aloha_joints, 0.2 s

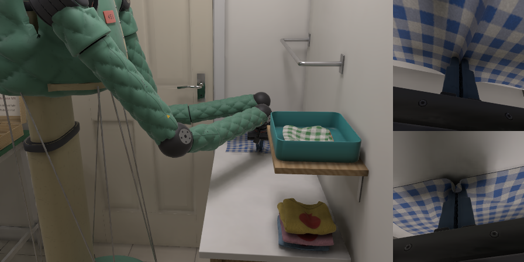R joints 33 -2 -58 70 42 -70 -38, 694 295 797, 0 42 -91, -100 0 0, 2. L joints 10 9 7 88 -17 -95 79, 702 495 796, 0 42 -91, -100 1 0, 2. Torso joints 914. Base. Camera 585 -1347 1477, -10 93 -34, 99 10 -2
[0.180, 0.166, 0.123, 1.536, -0.290, -1.658, 1.380, 0.02, 0.576, -0.036, -1.019, 1.219, 0.725, -1.214, -0.671, 0.02, 0.914, 0.000, 0.000, 0.000]

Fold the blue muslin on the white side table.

[0.179, 0.171, 0.122, 1.556, -0.291, -1.670, 1.368, 0.01, 0.578, -0.031, -1.015, 1.242, 0.721, -1.230, -0.652, 0.01, 0.914, 0.000, 0.000, 0.000]
